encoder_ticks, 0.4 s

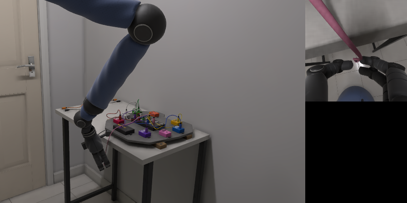R joints 58 62 -122 110 -14 -50 -118, 502 -437 702, 36 -14 -92, -61 -78 -13, 14, tips 0 -19 158, 15 17 160, -15 18 160. Torso joints 913. Base. Camera -452 -1097 1335, 88 39 -27, 42 -90 6
2705,2754,658,3301,1893,1483,706,14,0,-19,158,15,17,160,-15,18,160,913,0,0,2048

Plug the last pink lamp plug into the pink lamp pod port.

2707,2751,661,3294,1885,1489,710,14,0,-19,159,15,17,160,-15,17,160,913,0,0,2048
